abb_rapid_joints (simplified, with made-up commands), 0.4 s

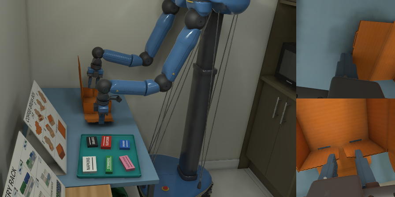R joints -7 16 89 -1 -98 -85, 551 -160 882, 12 0 -99, 99 3 12, 35. L joints 7 16 80 11 -97 -4, 534 232 839, 1 -19 -98, 3 -98 19, 0. Torso joints 735. Base. Camera 703 1742 1648, -24 -88 -40, -97 23 9
T_ROB_R: MoveAbsJ [-6.9,15.6,88.8,-0.6,-97.8,-85.1], v10, fine, tool0;
T_ROB_R: g_MoveTo 34.7;
T_ROB_L: MoveAbsJ [7.3,16.2,79.8,11.0,-96.8,-4.2], v10, fine, tool0;
T_ROB_L: g_MoveTo 0.0;
Set_torso [735.3];
Set_base [0.0,0.0,0.0];

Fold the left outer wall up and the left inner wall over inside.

T_ROB_R: MoveAbsJ [-6.7,15.7,87.2,-0.4,-97.2,-85.3], v20, fine, tool0;
T_ROB_R: g_MoveTo 35.8;
T_ROB_L: MoveAbsJ [10.0,17.0,78.9,23.5,-98.7,-4.9], v150, fine, tool0;
T_ROB_L: g_MoveTo 0.4;
